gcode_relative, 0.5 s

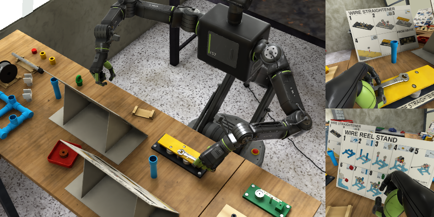R 555 -282 146, 2 52 -86, 100 -1 1, 8, tips 18 31 107, 18 63 108, 7 44 74, -10 40 66, -22 39 59. L 598 222 47, 10 -52 -85, -99 0 -12, 2, tips 18 -33 107, 19 -57 109, 7 -44 64, -10 -42 58, -22 -41 52. Base. Camera 1493 802 1497, -52 -44 -73, -63 78 -2

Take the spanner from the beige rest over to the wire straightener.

T1 G91 G1 X0.0 Y0.0 Z0.0 A0.0 B0.0 C0.0 S7.4
T2 G91 G1 X2.7 Y-7.1 Z0.2 A0.0 B0.0 C0.0 S0.0
T2 M100 (thumb) -1.6 -0.5 -0.3
T2 M100 (index) 0.2 1.1 -1.5
